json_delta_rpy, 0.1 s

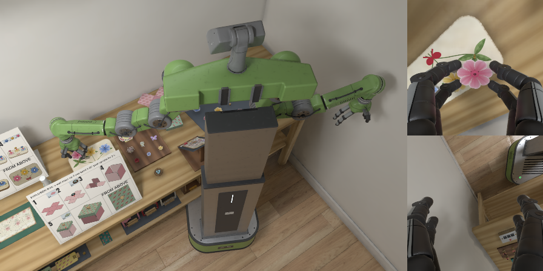R 79 -608 254, 0 -1 -100, 0 100 -1, 126, tips 18 -74 147, 18 74 147, -18 74 147, -18 -74 147. L 145 752 70, 1 0 -100, 23 97 0, 43, tips 18 29 146, 18 -29 147, -18 -31 147, -18 30 147. Base. Camera -792 218 1602, 54 -7 -84, -12 -99 0

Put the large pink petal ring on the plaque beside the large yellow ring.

{"left": {"position": {"x": -5.5, "y": 1.2, "z": -3.9}, "rotation": {"roll": -0.2, "pitch": -1.0, "yaw": 0.0}, "grip": 0.33}}
